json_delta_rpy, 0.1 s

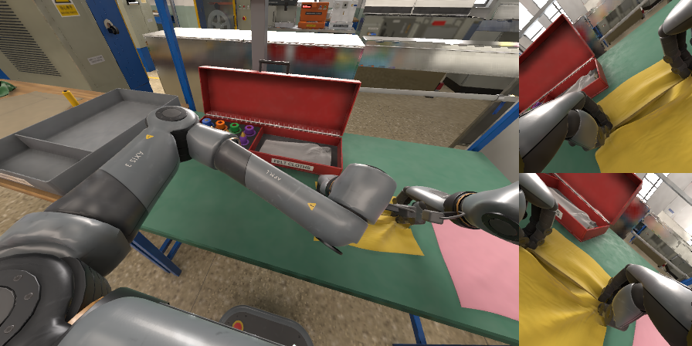R 443 -276 16, 0 1 -100, 100 8 0, 0, tips 18 41 120, 24 55 124, 6 53 123, -13 41 59. L 433 -98 16, 0 0 -100, -100 -10 0, 0, tips 17 -50 119, 24 -55 124, 6 -49 121, -14 -43 57. Base. Head 14 46. Camera 127 20 419, 68 17 -72, 25 -97 0

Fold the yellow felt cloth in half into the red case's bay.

{"right": {"position": {"x": -0.3, "y": -0.1, "z": 2.0}, "thumb": {"thumb_x": 1.0, "thumb_y": 1.8, "thumb_z": -1.3}, "index": {"index_x": -1.1, "index_y": -1.4, "index_z": -0.3}, "middle": {"middle_x": 0.0, "middle_y": -1.3, "middle_z": -0.5}}, "left": {"position": {"x": 0.1, "y": 0.0, "z": 1.0}}}
